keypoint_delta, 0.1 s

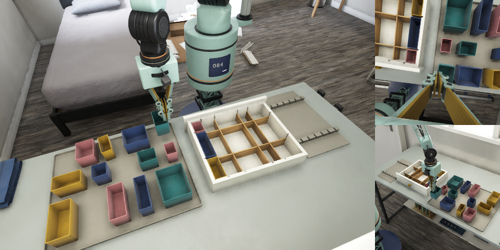R -116 581 579, 0 100 -1, -95 -1 -31, 2. Camera 713, -4 75 66, 100 5 0

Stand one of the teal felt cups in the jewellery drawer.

R530463478495500500504500503
